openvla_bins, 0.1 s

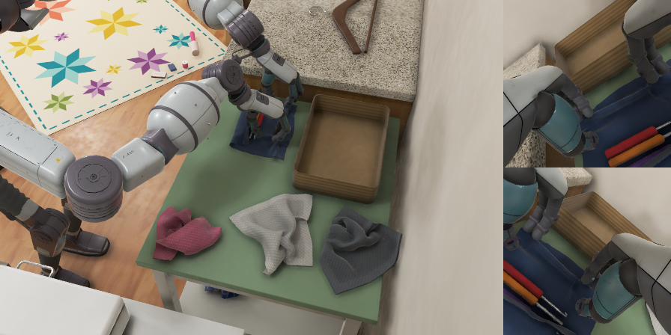R 45 -103 1446, 1 64 76, 100 4 -5, 28, tips 22 35 153, 30 83 154, 6 83 154. L 89 -213 1541, 1 66 75, -96 -20 18, 29, tips 21 -33 153, 30 -82 155, 6 -83 154. Camera 1079, -1 -65 -76

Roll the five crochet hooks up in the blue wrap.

121 127 125 128 128 128 63 128 128 128 128 128 128 128 128 128 121 125 128 128 128 128 64 128 128 128 128 128 128 128 128 128
